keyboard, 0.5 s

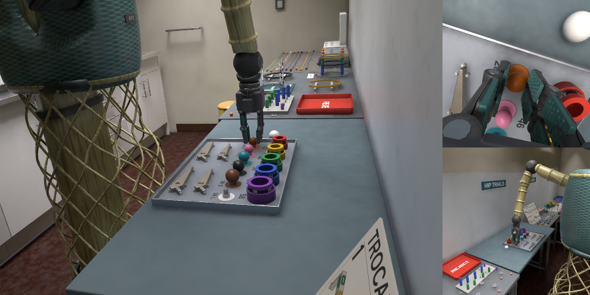R 65 384 1095, 0 100 0, 96 0 -27, 28. Base. Camera 431, -3 35 93, 100 9 0

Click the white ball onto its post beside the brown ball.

> r3 z27
